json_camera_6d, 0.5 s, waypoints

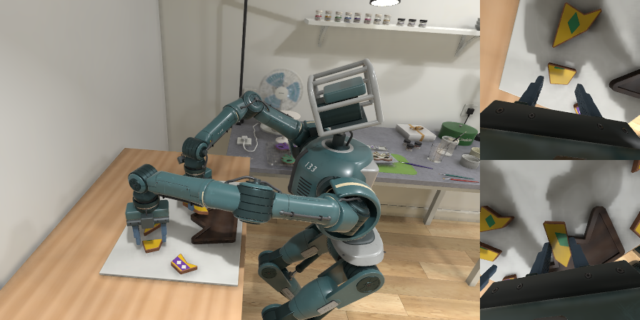R -150 147 1011, -6 87 49, 60 -36 72, 35. L -259 229 874, -5 87 49, 98 -5 20, 61. Base. Camera 695, 6 -87 -49
{"right": {"position": [-0.150, 0.147, 1.011], "rotation": [-0.799, -0.333, 0.500, 0.598, -0.362, 0.715], "gripper": 0.035}, "left": {"position": [-0.259, 0.229, 0.874], "rotation": [-0.204, -0.489, 0.848, 0.977, -0.054, 0.205], "gripper": 0.061}, "base": [0.000, 0.000, 0.000]}

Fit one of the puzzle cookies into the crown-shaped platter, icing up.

{"right": {"position": [-0.101, 0.172, 0.987], "rotation": [-0.753, -0.355, 0.553, 0.655, -0.336, 0.676], "gripper": 0.031}, "left": {"position": [-0.260, 0.229, 0.874], "rotation": [-0.204, -0.489, 0.848, 0.977, -0.053, 0.205], "gripper": 0.061}, "base": [0.000, 0.000, 0.000]}
